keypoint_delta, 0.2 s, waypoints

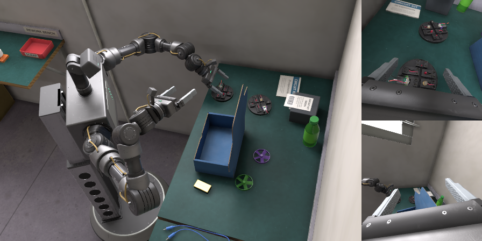R -133 1088 1011, 68 10 73, 69 -42 -59, 110. L 28 1592 1498, 71 66 -25, -34 0 -94, 110. Base. Camera 1664, -10 78 62, 99 13 0

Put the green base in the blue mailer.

R500500500 L501514496501501501501501501 B500500500
